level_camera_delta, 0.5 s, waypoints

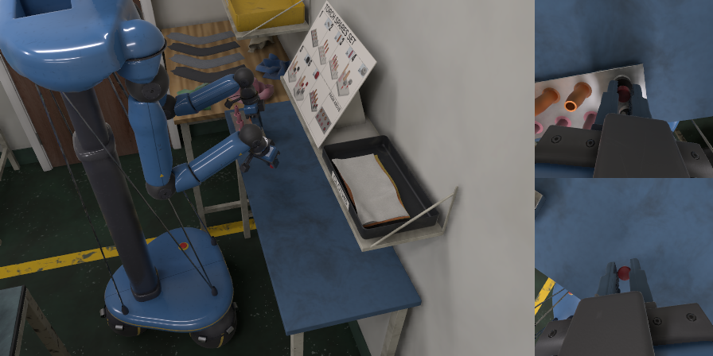R -27 1117 1296, 28 87 41, 83 0 -56, 18. L -80 1133 1536, 19 98 -3, -11 0 -99, 18. Base. Camera 1196, -3 68 74, 100 4 0

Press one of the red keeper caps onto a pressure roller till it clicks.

R500500500500500500495 L500505500500500500495 B500500500
